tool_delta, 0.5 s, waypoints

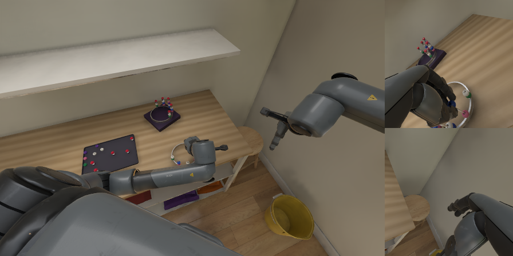R 305 426 309, 0 100 0, 61 0 79, 96, tips 17 -13 122, 29 106 123, 6 107 125, -18 107 121. L 13 623 350, 0 100 0, 39 0 -92, 8, tips 16 -33 124, 25 -59 125, 6 -56 125, -13 -42 59. Camera 1500, 0 78 63, 100 0 0

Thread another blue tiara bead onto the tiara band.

R500500500 L500502504500500500492t501493498i500503499m500503499r500500500
